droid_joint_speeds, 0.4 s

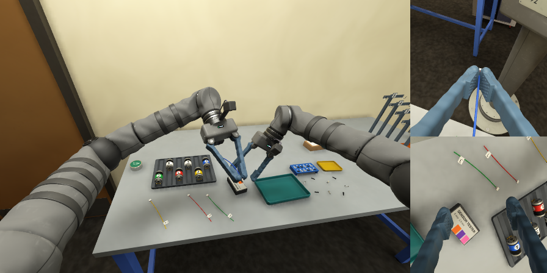R joints 92 12 -97 54 -83 99 -7, 601 22 145, -29 44 -85, -18 85 50, 80. L joints 79 31 -65 86 -82 120 -117, 423 33 288, -65 -56 -50, -63 78 -5, 0. Camera 106 26 599, 81 25 -53, 30 -96 0

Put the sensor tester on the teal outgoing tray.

[0.11, -0.20, -0.24, 0.04, -0.31, -0.10, -0.11, 0.36, -0.02, 0.05, 0.05, 0.12, 0.04, -0.04, 0.10, 1.00]
